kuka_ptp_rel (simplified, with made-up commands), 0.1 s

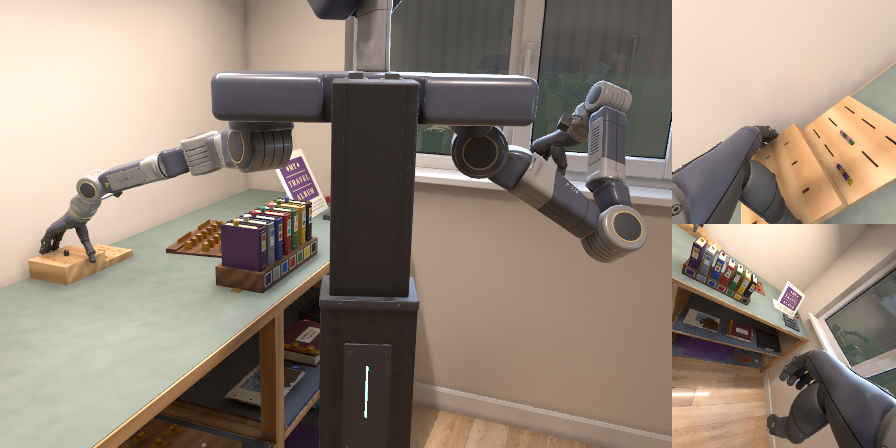R joints 99 63 -42 107 99 -105 -37, 320 -413 292, 14 0 -99, 78 62 11, 50, tips 15 14 124, 21 79 125, 4 79 125, -13 80 122, -27 82 109. L joints 38 77 102 38 -82 -36 -15, 419 762 40, 0 0 -100, -37 -93 0, 96, tips 14 22 118, 20 -114 119, 3 -113 121, -13 -113 119, -28 -105 102. Torso joints 632. Base. Camera -1126 38 590, 96 2 -28, 3 -100 2

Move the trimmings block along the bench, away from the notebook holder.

R: PTP_REL {A1 -0.03, A2 0.02, A3 0.00, A4 0.06, A5 -0.01, A6 0.02, A7 0.08}
R: GRIP(49.9)
L: PTP_REL {A1 0.09, A2 -0.04, A3 -0.05, A4 -0.16, A5 -0.07, A6 -0.01, A7 0.12}
SET_base({forward 22.3, left -8.8, turn_left 0.00})
